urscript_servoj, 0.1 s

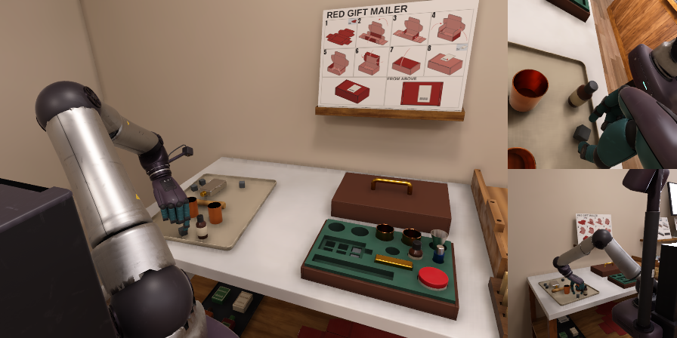R joints -64 44 -36 83 6 92 147, 411 233 40, 0 1 -100, -49 -87 0, 19, tips 15 23 124, 15 71 126, 6 43 74, -10 40 66, -21 39 59. Torso joints 569. Base. Camera -203 -313 521, 82 42 -39, 42 -90 -7
servoj([-1.1129, 0.7703, -0.6240, 1.4514, 0.1025, 1.6007, 2.5604])
rq_move(204)
set_thumb([0.015, 0.023, 0.124])
set_index([0.015, 0.071, 0.126])
set_middle([0.006, 0.043, 0.074])
set_ring([-0.010, 0.040, 0.066])
set_little([-0.021, 0.039, 0.059])
set_torso([0.569])
set_base([0.000, 0.000, 0.0000])

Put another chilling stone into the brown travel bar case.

servoj([-1.1104, 0.7867, -0.6185, 1.4576, 0.1093, 1.5797, 2.5616])
rq_move(224)
set_thumb([0.015, 0.028, 0.124])
set_index([0.015, 0.065, 0.126])
set_ring([-0.010, 0.040, 0.065])
set_little([-0.022, 0.039, 0.059])
set_base([0.000, 0.000, 0.0004])
